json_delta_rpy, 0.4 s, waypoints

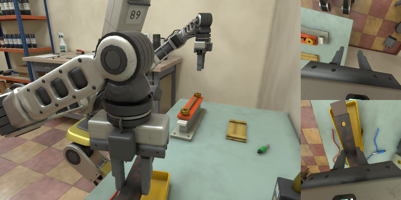R 348 -536 955, 0 1 -100, 99 12 0, 33. L 373 201 1018, 0 0 -100, 11 99 0, 42. Base. Camera 466 -777 1197, -32 89 -34, 94 33 -1

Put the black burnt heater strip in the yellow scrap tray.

{"right": {"position": {"x": 1.8, "y": -12.0, "z": -40.2}, "rotation": {"roll": -0.5, "pitch": 0.1, "yaw": 0.4}, "grip": 0.21}, "left": {"position": {"x": -0.1, "y": 0.1, "z": -0.4}}}
